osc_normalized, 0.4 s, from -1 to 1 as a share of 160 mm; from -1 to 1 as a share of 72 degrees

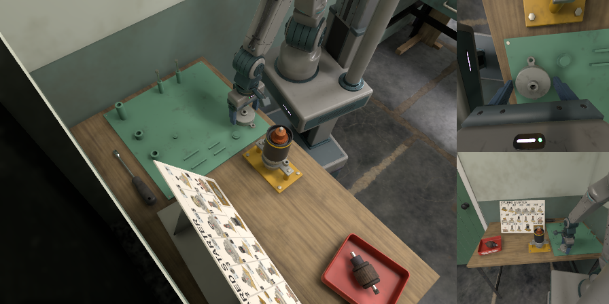R 344 125 27, 0 0 -100, 97 23 0, 85. Camera 701 711 910, -24 -46 -86, -90 44 1

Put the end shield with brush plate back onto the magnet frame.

[0.003, 0.003, -0.060, 0.000, 0.000, 0.000, -0.55]
